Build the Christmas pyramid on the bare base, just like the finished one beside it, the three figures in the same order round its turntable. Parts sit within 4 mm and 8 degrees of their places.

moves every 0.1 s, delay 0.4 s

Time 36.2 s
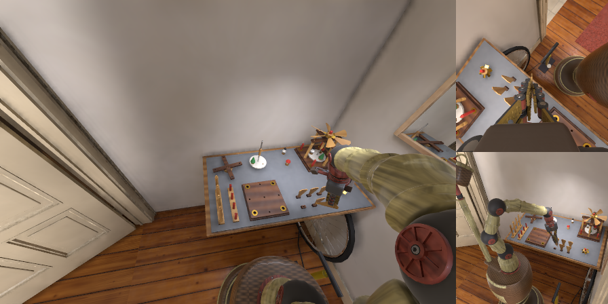C546 R616656324520598494429510430002e553536252

R532513496512528522500
R531514499512528522500
R530515502512528521500
R530516504512528521500
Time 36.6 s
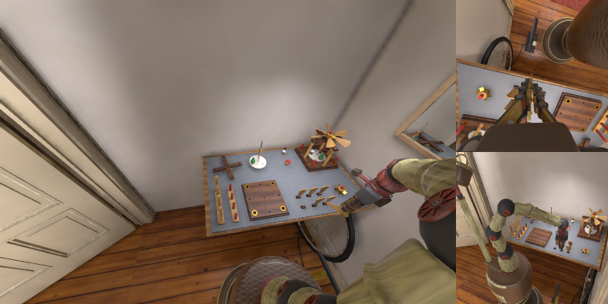C546 R629660320490599507408493460002e563537258

R530517506512528522500
R528519508513528522500
R526522510513528521500
R519526513512526520500
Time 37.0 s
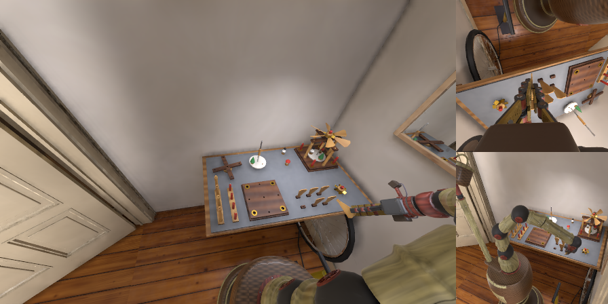C546 R642667321466588533406465497002e585544262

R508533518510524518500
R498536520508519514500
R492531518506514510500
R491522512503508507500
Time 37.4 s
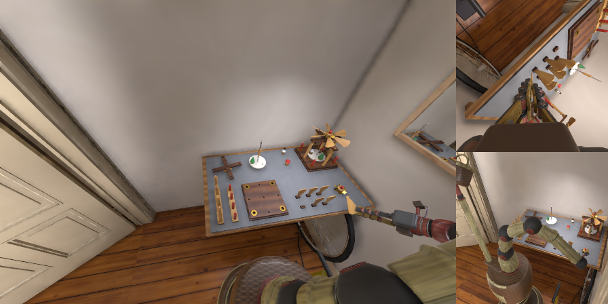C546 R654676325460566563428435523002e606556261

R493515506501504503500
R496508502
R497503500500500500500
hold
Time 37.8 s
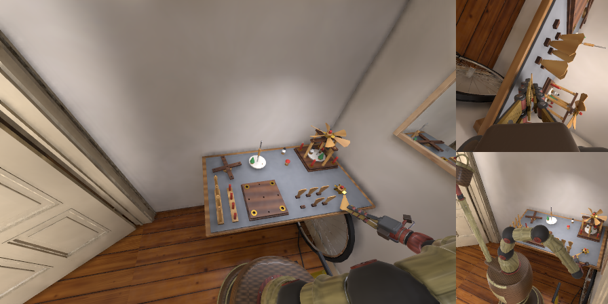C546 R655690333466551579449419530002e617569262

hold
hold
hold
R498498499
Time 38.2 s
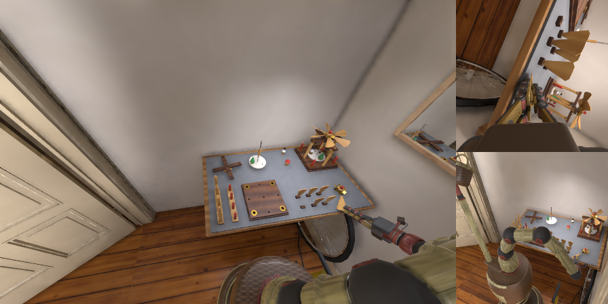C546 R654694334467550580451418531002e620572263

R497498499
R497498499
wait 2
R499501503500500501500
R500503507500501501500
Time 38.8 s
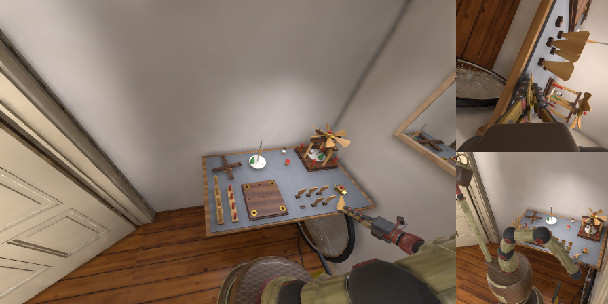C546 R653694334467550580451418531002e619572263

R501502508
R502499506
R502498504
R502498503
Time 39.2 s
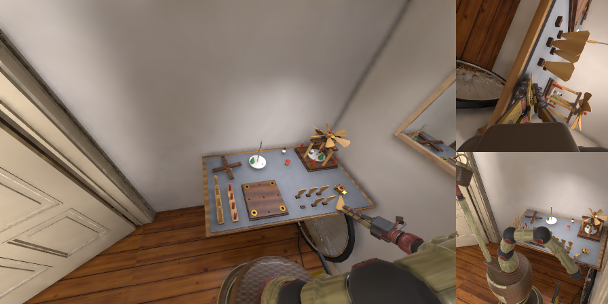C546 R653695335466550580452418531002e620573264

R501497502
R501497502
R500499501
R500500501
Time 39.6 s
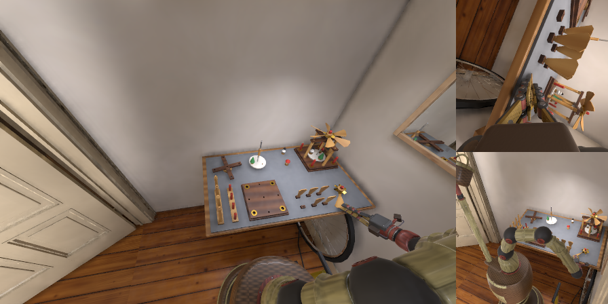C546 R654695338467550580452418531002e620574265

R501499502
R501498504
R501498504
R502498503
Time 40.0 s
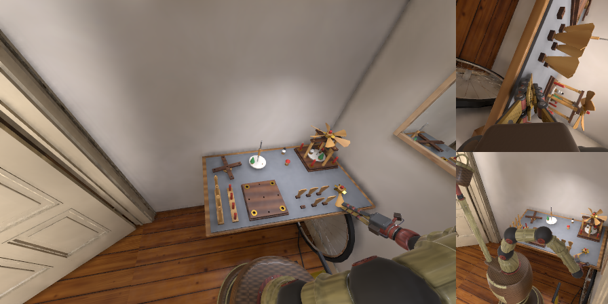C546 R655695339467550580452418531002e621574266

R502498503
R501498503
R501498502
R501498502
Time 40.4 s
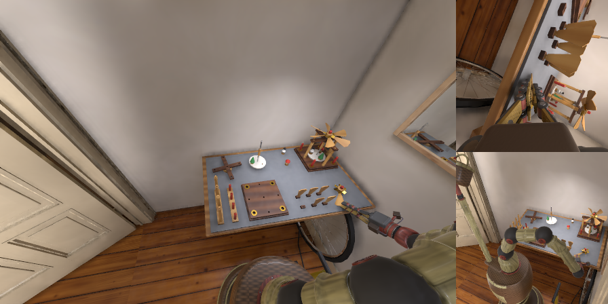C546 R656696341467550580452418531002e621575267

hold
hold
hold
R499499499501500500510
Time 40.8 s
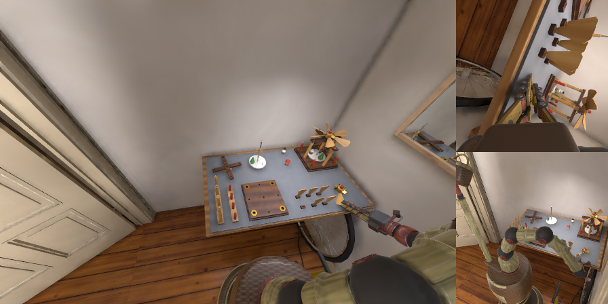C546 R657696342467550580452418531002e621575268

R499499499500500500507
R499498499500500500500
hold
hold
hold
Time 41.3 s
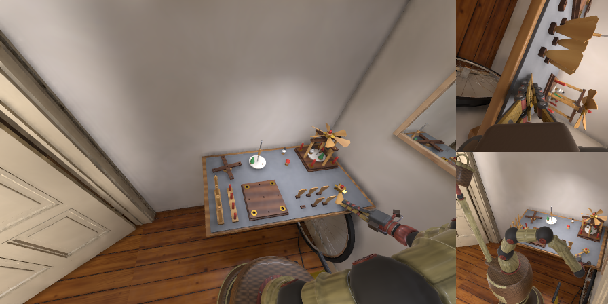C546 R657696343467550580452418531002e622576268

R501496495
R503492489
R504487485499499499500
R504482485497497497500
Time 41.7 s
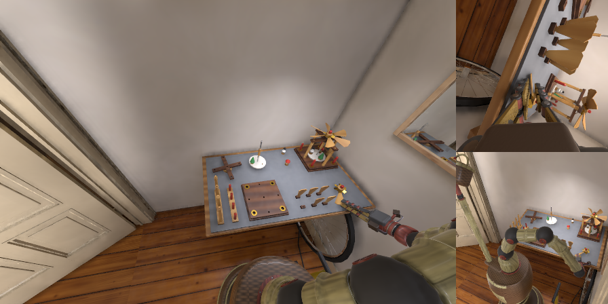C546 R657696343467550580452418531013e622576268

R504475489494494493500
R503466492488489488500
R502465503483484484500
R503472520479481480500
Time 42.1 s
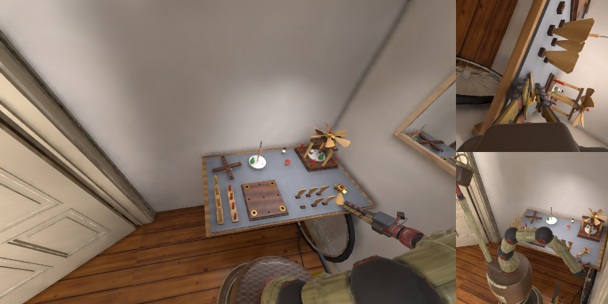C546 R658693339467550580452418531013e621574265

R505484536477479478500
R506494547477478477500
R505500550478479478500
R504500549480481479500
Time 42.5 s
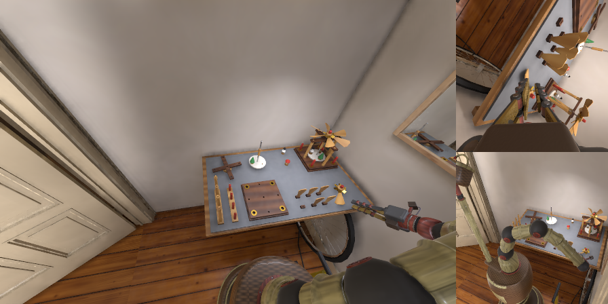C546 R660681337465567565435433535013e612562267

R504500541483483481500
R502503529486486484500
R501506517489489488500
R500507507493493492500
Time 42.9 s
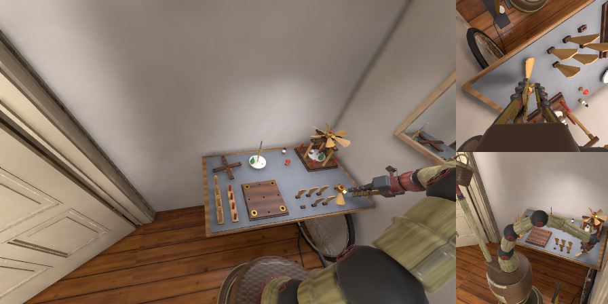C546 R663678354477593528409469526013e605559283

R499505501496496495500
hold
hold
R499498499
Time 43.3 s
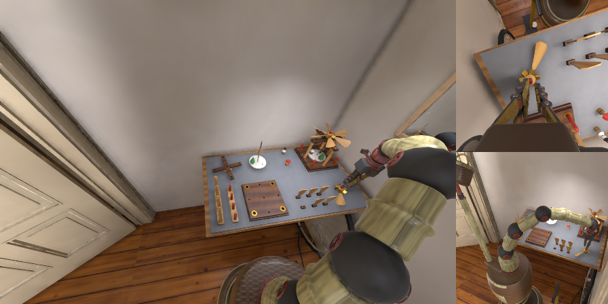C546 R665681367497600502400497508013e601564298

hold
R499501499500500500517
R500504499
R500507499
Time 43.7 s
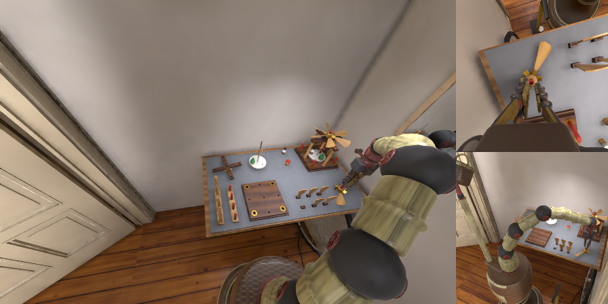C546 R665682367500600500400500505013e600565299

R500508498
R499510498
R499512499
R499512499
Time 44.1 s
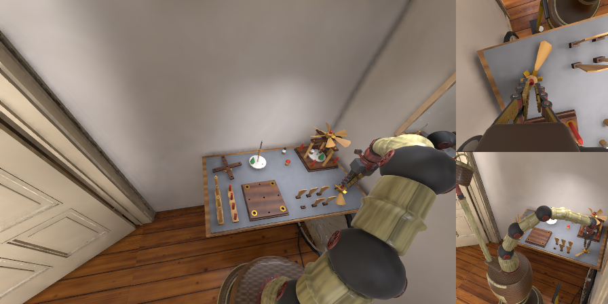C546 R665684368500600500400500505014e600565300

R499509499
R499504499
R499500499
hold
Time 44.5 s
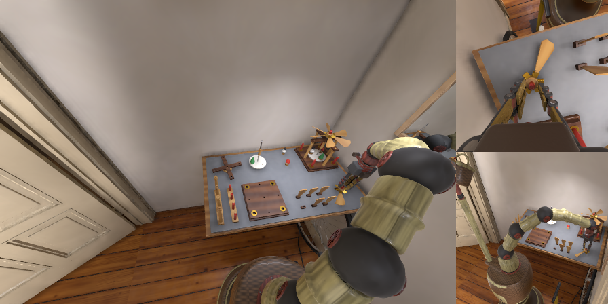C546 R665690367500600499400500505030e602568301

hold
R499498499501500499470
hold
R499498499500500500500
hold
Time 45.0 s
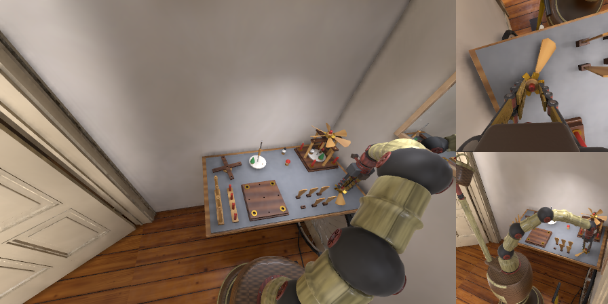C546 R665692367500600500400500505030e602569301

hold
hold
hold
hold
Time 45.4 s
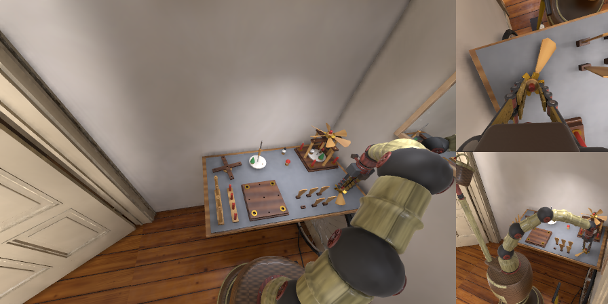C546 R665692367500600500400500505026e602568301

hold
hold
R499498499500496500500
R498498498500488500500
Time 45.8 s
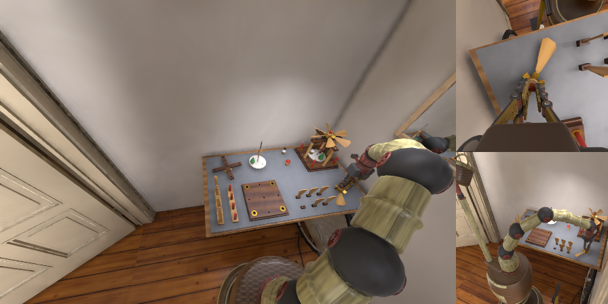C546 R665692367500600500400500505014e602569301

R498498498500479500500
R498498498500472500500
R498498498500468499500
R498498497500467499500
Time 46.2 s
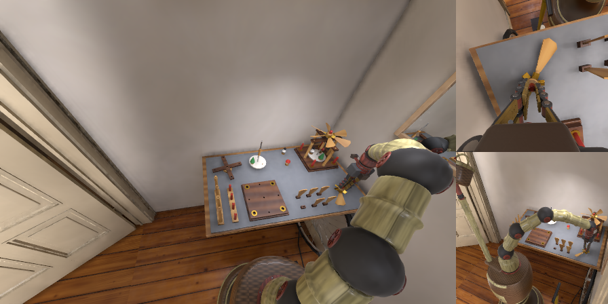C546 R665692367500600500400500497013e602569301

R498498497500467500500
R498498498500467500500
R498498498500471500500
R498498498500478500500
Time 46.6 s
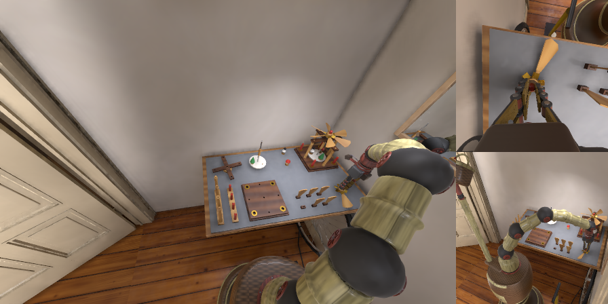C546 R665692367501600500409501459013e602568301

R498498498500486500500
hold
R499498499
hold
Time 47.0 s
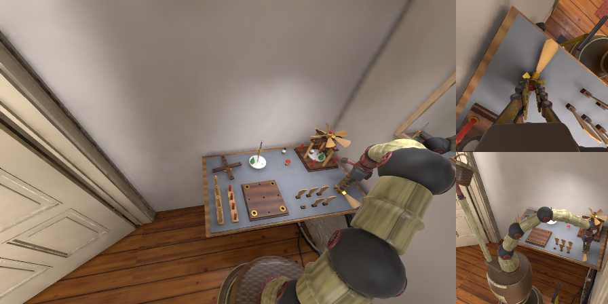C546 R664692366500600500438500421013e602568300

hold
R499498499500500500513
hold
hold
hold
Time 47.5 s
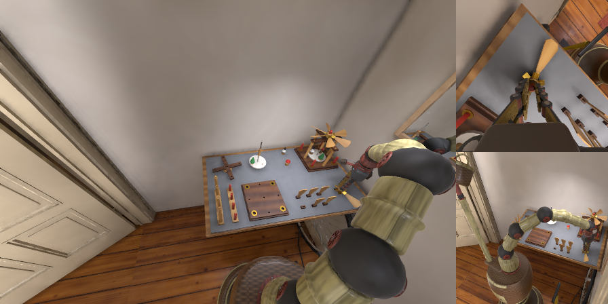C546 R664692366500600500442500418013e602568300

hold
hold
R499493499
R499483499
R496474498500499498500
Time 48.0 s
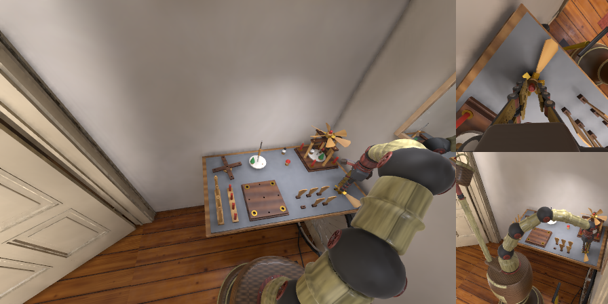C546 R664692366500600500442500418027e602568300

R490469496499497496500
R479469494498494492500
R466471490497490486500
R455474488496487482500
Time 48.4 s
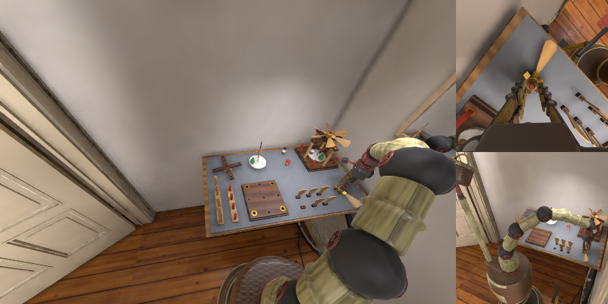C546 R664688366500600500442500418027e601566299

R450476487496486480500
R449481487495486480500
R448485488495485480500
R447489490495485480500
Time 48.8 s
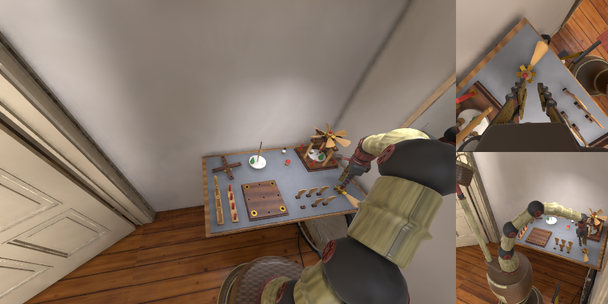C546 R653676363516599498453506412027e588555294

R446490491495486480500
R445491491495487481500
R446492492496487481500
R450494492496487482500
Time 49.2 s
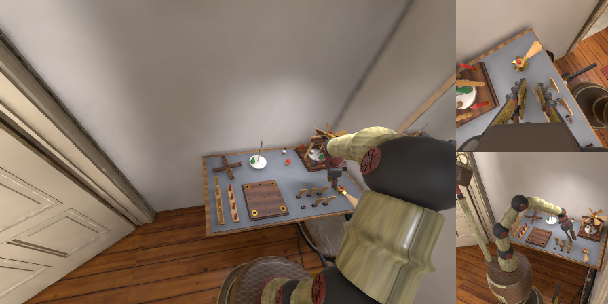C546 R632668358546589499476512404027e567545283

R456497493496488484500
R464502495497491488500
R474508496497494491500
R484515497498496494500
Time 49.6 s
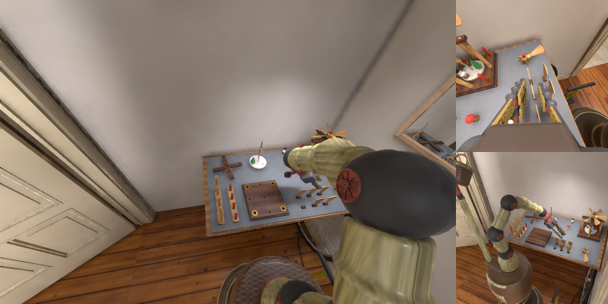C546 R607664355572569508503509400027e550544274

R494522498
R499525499
R501525499
R501521500
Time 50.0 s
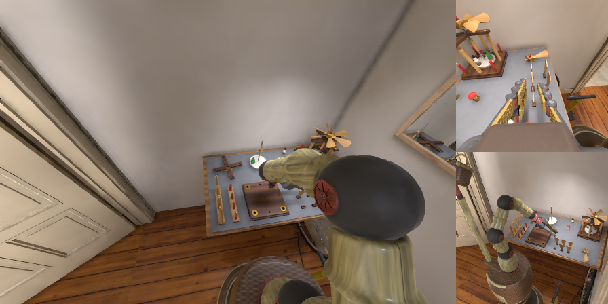C546 R595667353581558514514504401027e545546275

R501516499
R501508499500499500500
R501503498
hold
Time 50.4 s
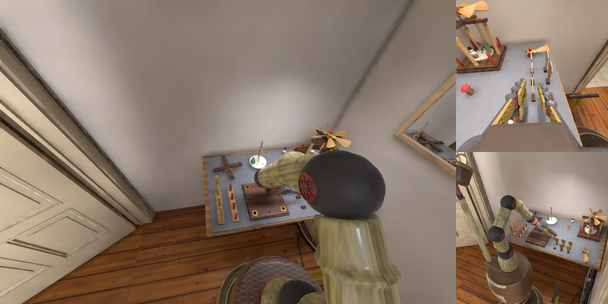C546 R594679353581557514515503401027e543553284

hold
hold
hold
hold
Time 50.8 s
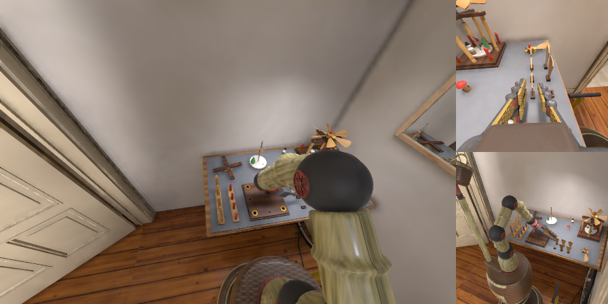C546 R594681353581557515516503401027e543554286

R502499500
R503499500
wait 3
R501498498500500500474
hold
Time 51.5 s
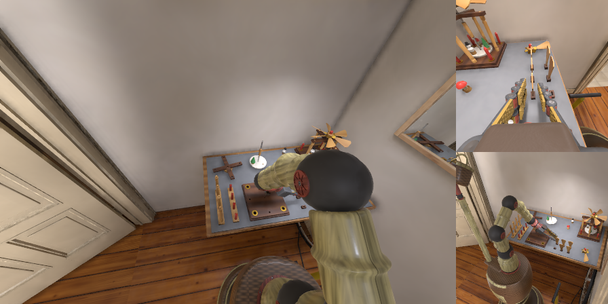C546 R594681353581557515516503401027e544554286

R501499499
hold
hold
hold
hold
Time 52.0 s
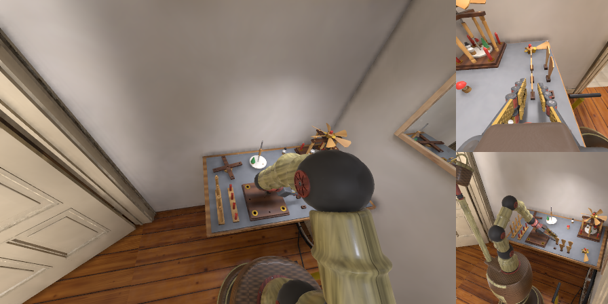C546 R594681353581557515516503401027e544554286

hold
hold
hold
hold
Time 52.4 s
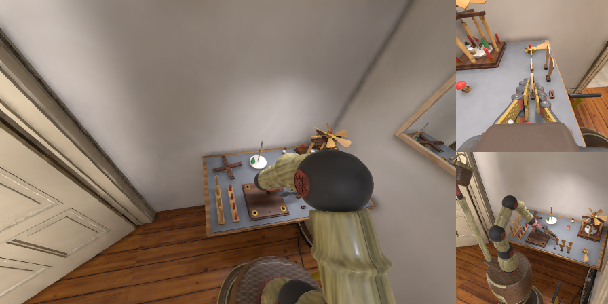C546 R594681353581557515516503401006e544554286

hold
R500496499
R500490499
R501484498500501501500
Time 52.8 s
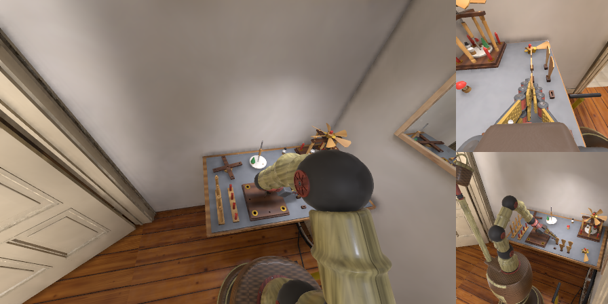C546 R594681353581557515516503401002e544554286

R501480498502504503500
R501474498503507506500
R501464497504511510500
R503455495506516514500
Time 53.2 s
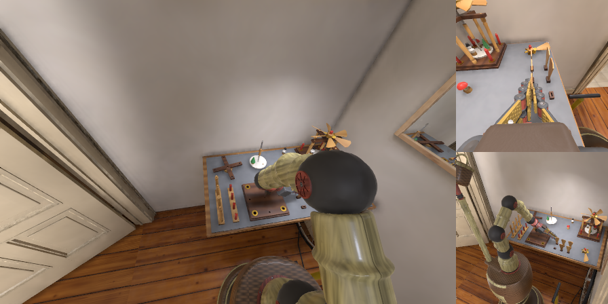C546 R594679353581557515516503401002e544553284

R507451490508521518500
R514456483509525521500
R523470475509527523500
R530484470510527523500
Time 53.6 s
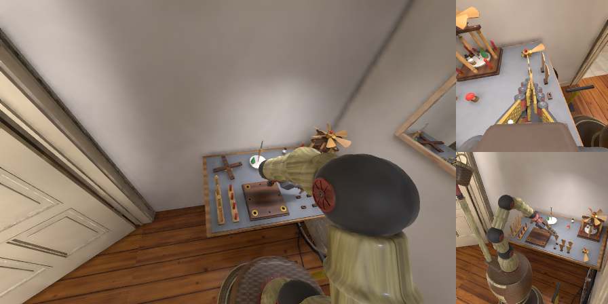C546 R594664352574567506499511401002e546544272

R534494468511527523500
R536501468511527523500
R536506471510527522500
R535507475510527522500
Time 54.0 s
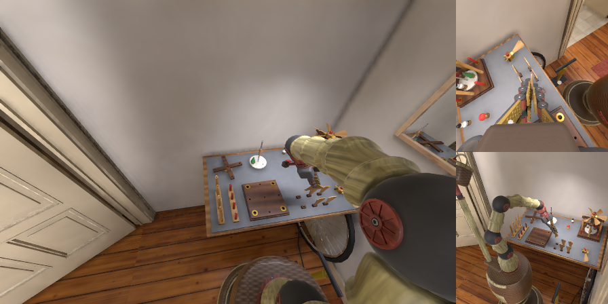C546 R601651344551586494462516409002e550538261

R533509479511527522500
R533510482511527521500
R532511485511527521500
R531512489512528521500
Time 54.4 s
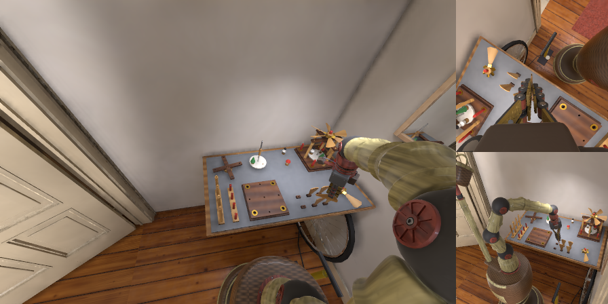C546 R616653332516599496425509434002e554536256

R530514492512528521500
R529515495512527521500
R529516498512527520500
R529516500512528520500
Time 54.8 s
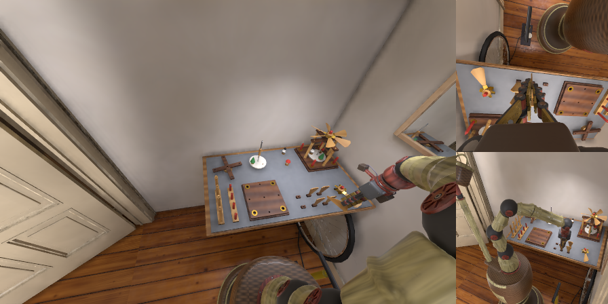C546 R630658325483598513405488470002e567538260

R528517501512528520500
R526519503513528520500
R522526508513528520500
R514533513511526519500
